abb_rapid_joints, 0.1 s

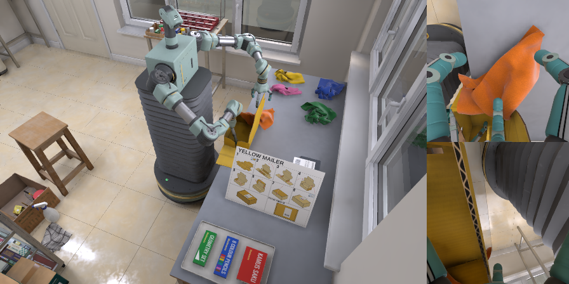R joints 60 21 -91 105 107 -100 -33, 333 -22 775, -26 8 -96, -81 52 27, 142, tips 0 -109 127, 96 55 129, -95 55 129. L joints 73 46 -86 103 108 -102 -60, 477 242 860, 0 0 -100, 86 51 0, 106, tips 0 66 147, 51 -29 147, -51 -29 147. Torso joints 384. Base. Camera 752 -1170 2036, -27 61 -75, 93 37 -3
T_ROB_R: MoveAbsJ [60.5,20.5,-90.9,105.1,106.6,-99.9,-32.9], vmax, fine, tool0;
T_ROB_R: g_MoveTo 142.1;
T_ROB_R: Set_thumb [0.0,-109.0,126.9];
T_ROB_R: Set_index [95.8,55.1,128.7];
T_ROB_R: Set_middle [-95.1,54.7,129.0];
T_ROB_L: MoveAbsJ [72.9,45.8,-85.9,103.4,108.3,-102.4,-59.8], vmax, fine, tool0;
T_ROB_L: g_MoveTo 106.1;
T_ROB_L: Set_thumb [0.0,65.9,147.0];
T_ROB_L: Set_index [50.7,-29.3,146.6];
T_ROB_L: Set_middle [-50.9,-29.3,146.7];
Set_torso [384.3];
Set_base [0.0,0.0,0.0];

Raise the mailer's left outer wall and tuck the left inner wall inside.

T_ROB_R: MoveAbsJ [58.1,21.2,-89.1,100.3,111.1,-98.6,-40.4], vmax, fine, tool0;
T_ROB_R: Set_thumb [0.0,-99.4,134.8];
T_ROB_R: Set_index [94.9,54.4,129.2];
T_ROB_R: Set_middle [-95.6,55.6,128.0];
T_ROB_L: MoveAbsJ [69.8,43.4,-85.1,98.2,104.7,-99.9,-63.7], vmax, fine, tool0;
T_ROB_L: g_MoveTo 88.3;
T_ROB_L: Set_thumb [0.0,57.9,147.0];
T_ROB_L: Set_index [40.7,-23.3,146.6];
T_ROB_L: Set_middle [-40.9,-23.3,146.7];
